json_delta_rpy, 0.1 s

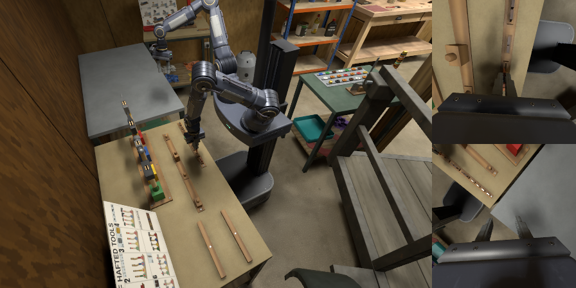R 374 -429 1080, 13 12 -98, 71 -71 0, 49. L 367 12 809, 0 0 -100, -100 0 0, 5. Base. Camera 622 800 1746, -30 -60 -74, -89 45 -1

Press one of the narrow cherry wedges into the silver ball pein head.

{"left": {"position": {"x": 13.3, "y": 2.1, "z": 17.7}, "grip": 0.00}}
